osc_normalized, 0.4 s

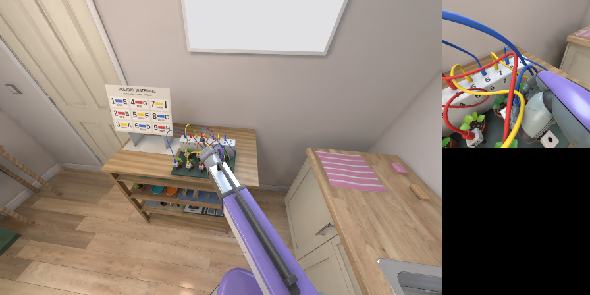R 644 458 1029, 35 56 -75, 74 -65 -14, 0, tips 18 36 104, 19 58 104, 7 33 70, -8 28 64, -17 31 57. Base. Head 18 43. Camera 35 199 1686, 70 23 -68, 31 -95 0

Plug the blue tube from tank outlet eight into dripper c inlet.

[0.114, 0.148, -0.116, -0.049, 0.014, 0.041, 1.00, 0.001, 0.004, -0.007, 0.000, 0.000, 0.000, 0.000, 0.000, 0.000, 0.000, 0.000, 0.000, 0.000, 0.000, 0.000, 0.000, 0.000, 0.000, 0.000, 0.000]
